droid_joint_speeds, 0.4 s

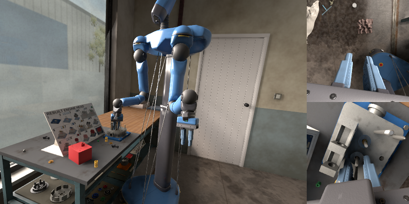R joints -10 -20 109 -9 -95 124, 286 -217 82, -8 -18 -98, -91 41 0, 24. L joints 51 -8 125 -1 -107 144, 286 471 226, 10 14 -98, 26 -96 -11, 24. Torso joints 836. Base. Camera 868 830 527, -68 -72 -17, -73 67 8

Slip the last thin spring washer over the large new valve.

[0.00, 0.00, -0.05, 0.00, 0.05, 0.01, 1.00, 0.00, 0.00, 0.00, 0.00, 0.00, 0.00, 0.74, 0.000, 0.000, 0.000, 0.000]
